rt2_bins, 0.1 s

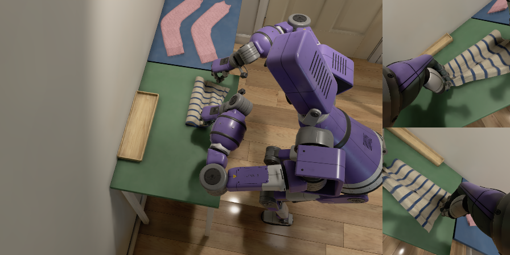R 453 -250 56, -1 -1 -100, 100 0 -1, 0, tips 15 41 125, 24 48 125, 7 48 126, -10 40 61. L 451 -41 56, 0 0 -100, -100 -1 0, 0, tips 16 -43 122, 23 -56 124, 6 -54 124, -10 -43 55. Base. Camera 366 634 1402, 11 -42 -90, -98 -21 -2

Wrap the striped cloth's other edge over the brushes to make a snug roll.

0 128 128 128 128 128 128 255 128 123 130 129 131 129 128 132 129 128 128 128 128 128 128 128 128 128 255 128 128 128 127 129 128 128 128 128 128 128 128 128 128 128
